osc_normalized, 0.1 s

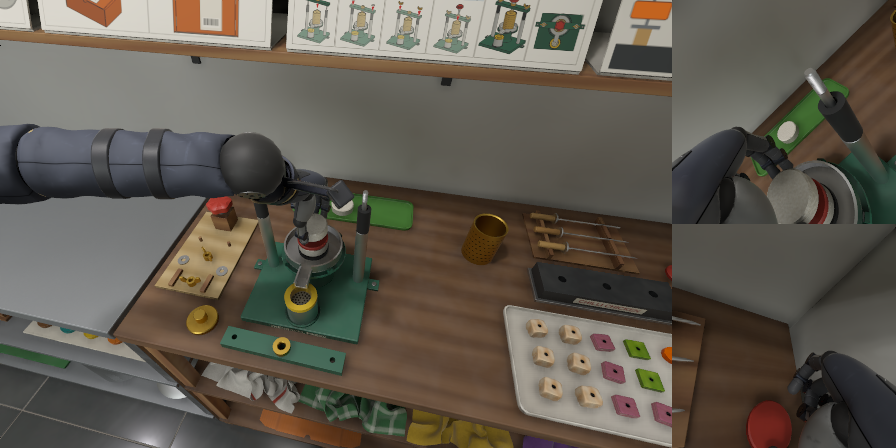R 596 -667 33, 0 0 -100, 81 -58 0, 36, tips 15 12 112, 15 82 112, 6 43 74, -10 40 66, -22 39 60. L 512 94 158, 1 0 -100, -97 26 -1, 50, tips 16 -13 124, 24 -78 125, 6 -78 125, -10 -41 60, -22 -41 54. Base. Camera 130 9 572, 68 8 -73, 11 -99 0

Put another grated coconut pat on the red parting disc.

[0.000, 0.000, 0.000, 0.000, 0.000, 0.000, 0.25, 0.000, 0.000, 0.000, 0.000, 0.000, 0.000, 0.000, 0.000, 0.000, 0.000, 0.000, 0.000, 0.000, 0.000, 0.000, 0.000, 0.000, -0.027, 0.014, -0.001, 0.002, 0.27, 0.000, 0.000, 0.000, 0.000, 0.000, 0.000, 0.000, 0.000, 0.000, 0.000, 0.000, 0.000, 0.000, 0.000, 0.000, 0.000, 0.000, 0.000]
